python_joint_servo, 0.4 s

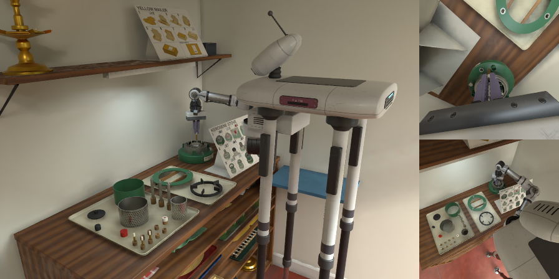R joints 67 104 -80 94 -75 99 -112, 731 -162 1078, -1 1 -100, 62 78 0, 6. Torso joints 664. Base. Camera -401 1225 1613, 57 -76 -31, -80 -59 -2
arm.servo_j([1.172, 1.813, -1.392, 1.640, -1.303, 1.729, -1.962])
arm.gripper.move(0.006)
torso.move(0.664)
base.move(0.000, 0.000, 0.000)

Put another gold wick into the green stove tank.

arm.servo_j([1.150, 1.782, -1.455, 1.374, -1.379, 1.724, -2.116])
arm.gripper.move(0.000)
